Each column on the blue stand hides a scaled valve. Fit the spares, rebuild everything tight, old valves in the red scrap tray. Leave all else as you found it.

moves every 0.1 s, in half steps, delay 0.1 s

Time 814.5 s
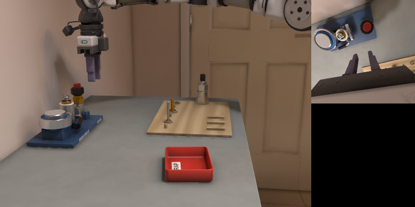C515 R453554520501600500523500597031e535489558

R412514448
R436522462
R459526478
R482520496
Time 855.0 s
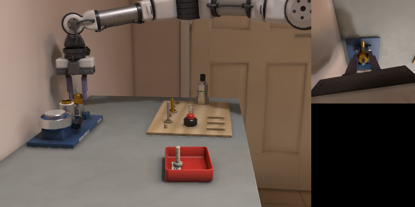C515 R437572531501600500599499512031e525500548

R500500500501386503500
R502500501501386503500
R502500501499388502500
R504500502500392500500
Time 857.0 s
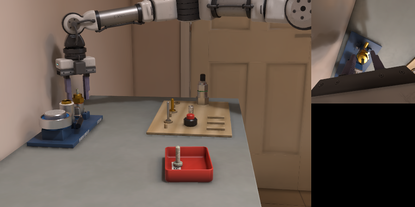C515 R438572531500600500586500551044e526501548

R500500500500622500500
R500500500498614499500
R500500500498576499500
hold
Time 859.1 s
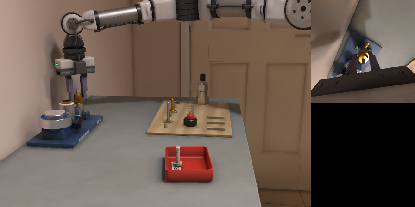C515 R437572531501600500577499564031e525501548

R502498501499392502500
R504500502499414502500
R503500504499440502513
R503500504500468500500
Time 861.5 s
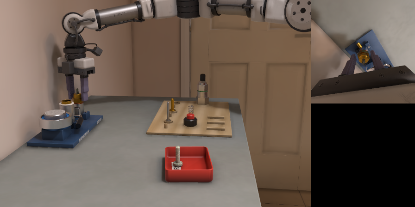C515 R438572531500600500586500448038e525498548

hold
hold
R498500499500494500500
R498500499502458501500
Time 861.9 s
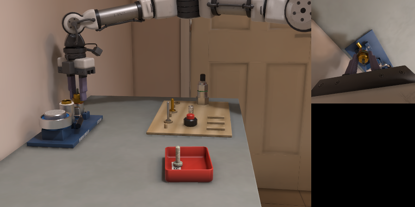C515 R438572531501600500586499449031e525498548

R498500499502418501500
R499500502502392501500
R500500500501388503500
R500500500501386503500
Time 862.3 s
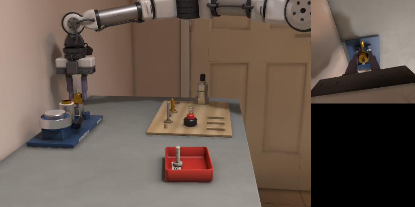C515 R437572531501600500600499502031e525499548

R500500500501386503500
R500500500499386502500
R502500501499388502500
R502500501499388502500
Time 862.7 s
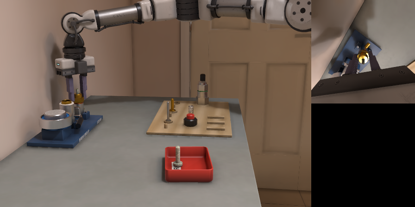C515 R437572531501600500570500571031e525501548

R504500502500392500500
R504500502500412500500
R504500502500438500513
R504500502500468500500
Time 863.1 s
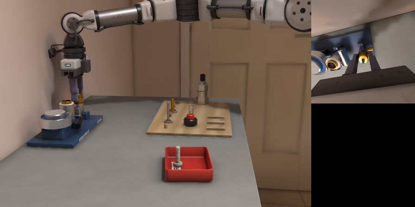C515 R437572530501600500511500599031e525502548

hold
hold
hold
hold
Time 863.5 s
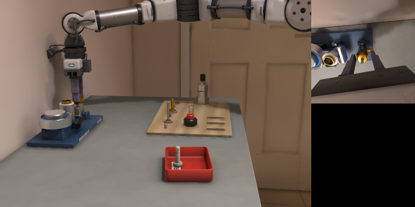C515 R438572531501600500502500600044e526502548

hold
hold
R500500500500546500500
R500500500500592500500
R500500500500620500500
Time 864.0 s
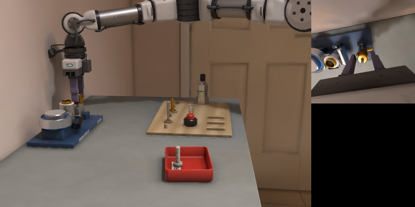C515 R438572531501600500521500598044e526502548

R500500500500622500500
R500500500498622499500
R500500500498622499500
R500500500498622499500
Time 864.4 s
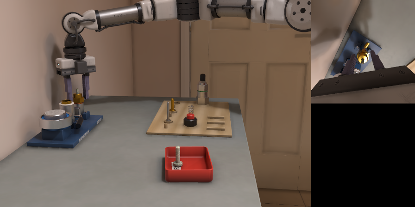C515 R438572531500600500586500551044e526501548

R500500500500622500500
R500500500500622500500
R500500500500614500500
R500500500498576499500
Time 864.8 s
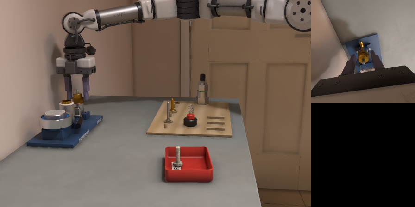C515 R437572531500600500595500470044e526499548

R500500500500532500500
R500500500500506500500
R500500500500500500460
R500500500500500500460
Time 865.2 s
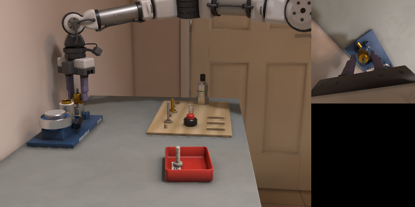C515 R437572531500600500586500448044e526499548

R500500500500500500460
hold
R500500500500500500465
R499500502
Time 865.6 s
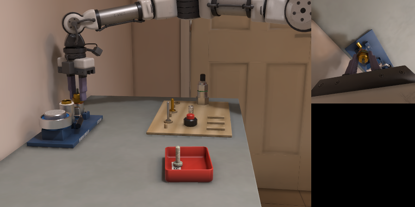C515 R438572531500600500586500448031e526499548

R499500502500492500500
R499500502500456500500
R499500502502416501500
R499500502502392501500
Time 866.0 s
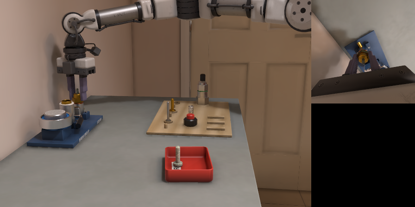C515 R438572531500600500591500458031e525499548

R499500502502388501500
R500500500501388503500
R500500500501388503500
R502500501501388503500
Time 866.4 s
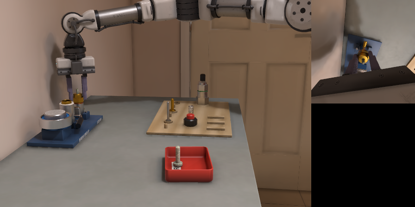C515 R437572531501600500595499531031e525501548

R502500501501386503500
R502500501501386503500
R502500501499390502500
R503500504500412500500
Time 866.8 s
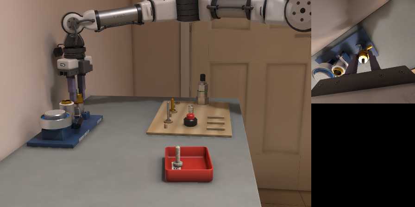C515 R437572531500600500538500592031e525502548

R503500504500440500513
R503500504500470500500
R503500504500488500500
hold
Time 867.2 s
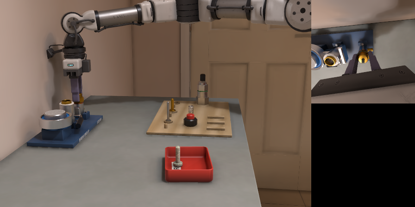C515 R437572531501600500502500600039e525502548

R501500498499508502500
R499500497500548500500
R500500500500590500500
R500500500500616500500
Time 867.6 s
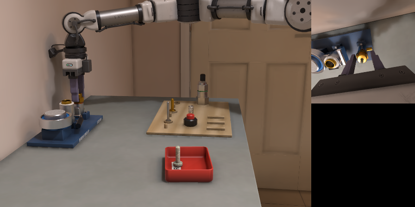C515 R438572531500600500521500598044e526502549

R500500500500622500500
R499498497498622499500
R499500497498622499500
R500500500498622499500
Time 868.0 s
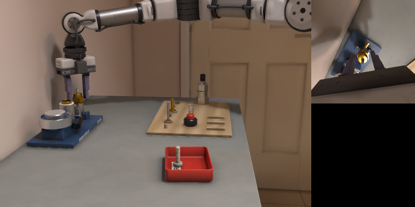C515 R437571531500600500586500550044e526501549

R502500501498622499500
R499500502500622500500
R499500502500614500500
R500500500500576500500
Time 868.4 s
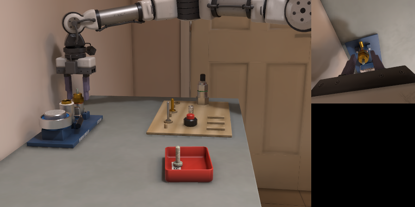C515 R437572531500600500595500470044e526500548

hold
hold
R500500500500500500460
R500500500500500500460
R500500500500500500460
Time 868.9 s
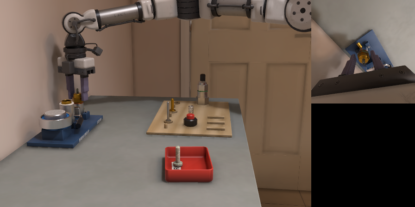C515 R438572531500600500586500448044e526499548

hold
R498500499500500500469
hold
R498500499500492500500
R498500499500456500500
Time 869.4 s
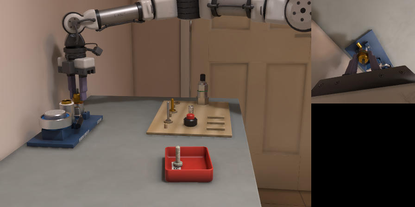C515 R438572531500600500586500448031e526499548

R498500499500416500500
R498500499500392500500
R500500500502388501500
R500500500502388501500
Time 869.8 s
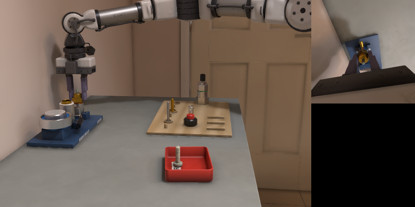C515 R438572531501600500600499493031e526500548

R500500500502388501500
R500500500500386500500
R503500499499386502500
R503500499501386503500
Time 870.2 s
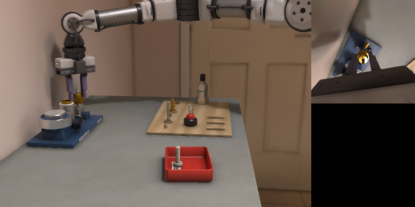C515 R437572531501600500577500564031e525501548

R504500502502392501500
R504500502500414500500
R504500502500440500513
R504500502500468500500
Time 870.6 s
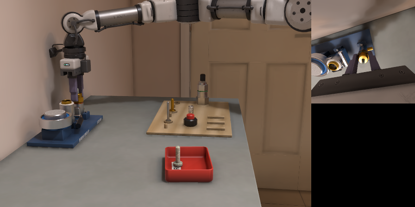C515 R437571531500600500516500599031e526502548

hold
hold
hold
R500500500
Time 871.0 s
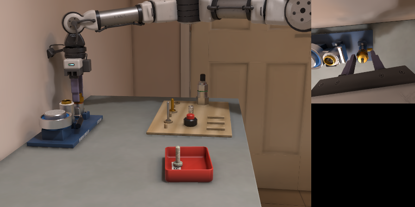C515 R438571531500600500502500600044e526502549

R500500500500508500500
R500500500500546500500
R500500500500590500500e498490499
R500500500501616498500
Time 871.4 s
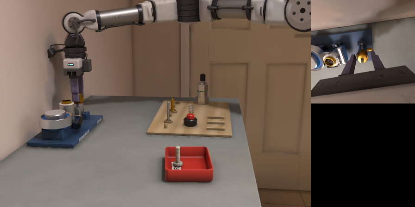C515 R438571531500600500513500599044e526502549

R500500500498620499500
R500502500498622499500
R499500502498622499500
R500498500500622500500
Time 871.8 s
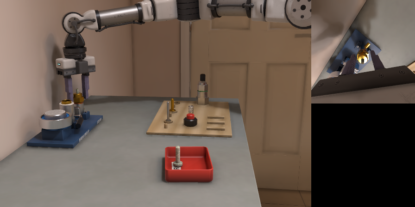C515 R438572531500600500580500559044e526501549

R500500500500622500500
R500500500500622500500
R500500500498614499500
R500500500498576499500
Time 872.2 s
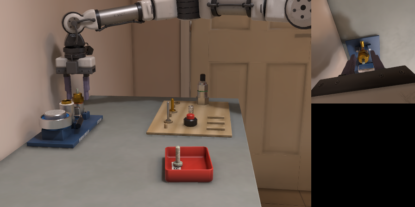C515 R437572531500600500598500480044e526500548

hold
R500500500500506500500
R500500500500500500460
R500500500500500500460
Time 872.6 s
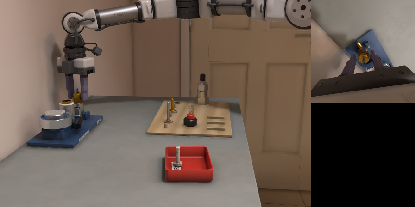C515 R437571531500600500586500449044e525499548

R502500501500500500460
hold
R500500500500500500462
hold
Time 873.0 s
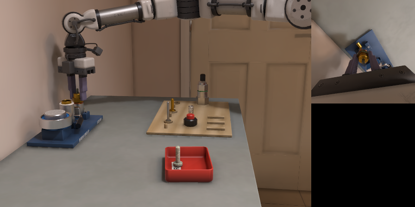C515 R438572531500600500586500449031e526499549

R498500499500492500500
R497500501502456501500
R499500502502418501500
R499500502502394501500
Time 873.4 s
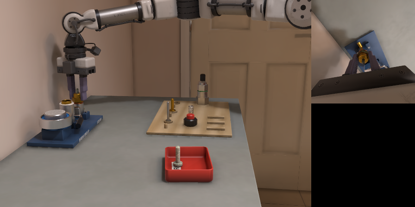C515 R438572531501600500594499465031e526499548

R500498500502388501500
R500498500501386503500
R500498500501386503500
R500498500501386503500
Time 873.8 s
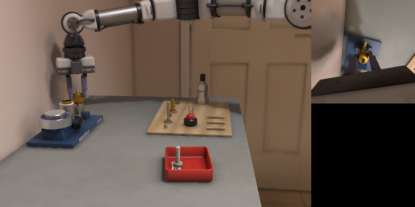C515 R437571531501600500592499539031e525500548

R502498501501386503500
R502498501501388503500
R504498502501392503500
R504498502499412502500
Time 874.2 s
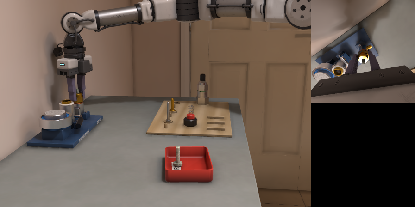C515 R437571531501600500538500592031e525501548

R504498502500438500513
R504498502500468500500
hold
hold
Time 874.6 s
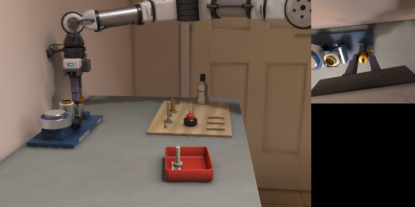C515 R437571531500600500502500600038e525502548

R500500500
hold
hold
hold
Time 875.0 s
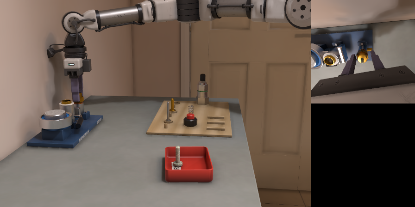C515 R437571531500600500502500600044e526502549

R500500500500546500500
R500500500500592500500
R500500500500620500500
R502500501498622499500
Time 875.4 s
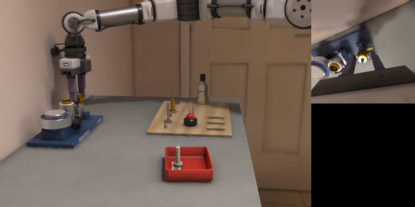C515 R437571531500600500540500592044e526501549

R500500500498622499500
R500500500498622499500
R500500500498622499500
R500500500498622499500
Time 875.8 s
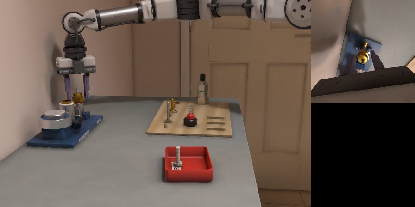C515 R438571531500600500595500532044e526501549

R500500500501622498500
R500500500501614498500
R500500500500576500500
hold
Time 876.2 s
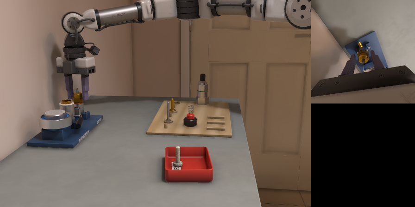C515 R438571531501600500592500462044e525500548

R500500500500506500500
R500500500500500500460
R500500500500500500460
R500500500500500500460
hold
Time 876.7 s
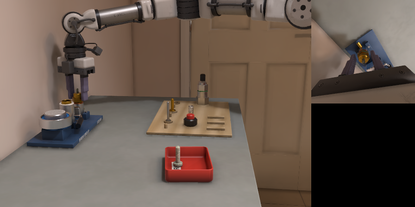C515 R438571531500600500586500449044e526499548

R500500500500500500467
hold
R498500499500492500500
R498500499500456500500
